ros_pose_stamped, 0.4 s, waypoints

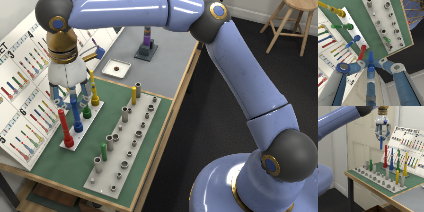R 579 -7 221, 0 1 -100, -51 86 1, 11, tips 0 -13 146, 11 7 147, -12 7 147. Base. Camera 257 420 801, 15 -64 -75, -95 -31 7
pose: {position: {x: 0.5786, y: -0.0069, z: 0.2211}, orientation: {x: -0.263, y: 0.965, z: 0.005, w: 0.002}}
gripper: {position: 0.0108}
thumb: {thumb_x: 0.0000, thumb_y: -0.0128, thumb_z: 0.1463}
index: {index_x: 0.0114, index_y: 0.0070, index_z: 0.1467}
middle: {middle_x: -0.0122, middle_y: 0.0067, middle_z: 0.1466}
base: {forward: 0.0000, left: 0.0000, turn_left: 0.000}

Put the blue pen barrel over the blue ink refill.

pose: {position: {x: 0.6207, y: -0.0588, z: 0.2483}, orientation: {x: -0.260, y: 0.966, z: 0.000, w: 0.004}}
gripper: {position: 0.0000}
thumb: {thumb_x: 0.0000, thumb_y: -0.0055, thumb_z: 0.1428}
index: {index_x: 0.0010, index_y: 0.0000, index_z: 0.1412}
middle: {middle_x: -0.0006, middle_y: 0.0004, middle_z: 0.1403}
base: {forward: -0.0002, left: 0.0004, turn_left: 0.000}
